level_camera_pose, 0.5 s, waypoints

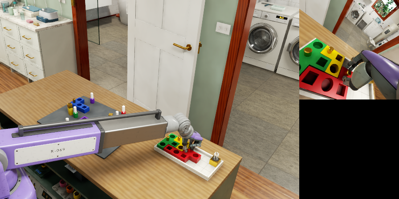R 236 927 1086, -3 100 -5, 75 6 66, 24, tips 15 28 122, 24 67 123, 7 67 123, -9 31 78, -18 32 70. Base. Camera 982, 3 52 86, 100 -5 0
R559732521497600495575506566024t500500500i500500500m500500500r500500500l500500500 B500500500

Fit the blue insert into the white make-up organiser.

R558723522497600495575506566023i500499500l500500501
